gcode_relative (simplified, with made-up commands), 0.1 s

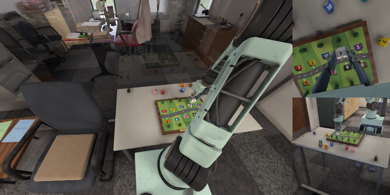R 424 -284 823, 14 0 -99, -2 -100 0, 33. Base. Camera -4 126 1411, 63 -8 -77, -12 -99 0

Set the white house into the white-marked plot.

G91 G1 X-0.4 Y-0.2 Z-4.8 A0.2 B-0.3 C0.1 S23.7
